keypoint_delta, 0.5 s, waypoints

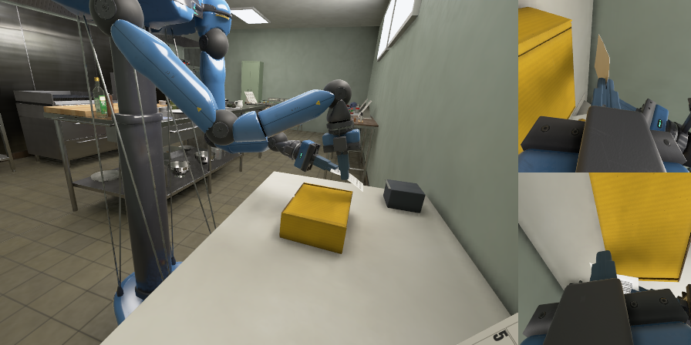R 257 225 682, 22 97 -9, -89 24 38, 0. L 249 234 772, 78 23 -59, 22 -97 -9, 0. Base. Camera 400, 2 32 95, 100 -5 0

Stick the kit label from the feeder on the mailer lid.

R500500500 L421514455495511497496502496 B501500500
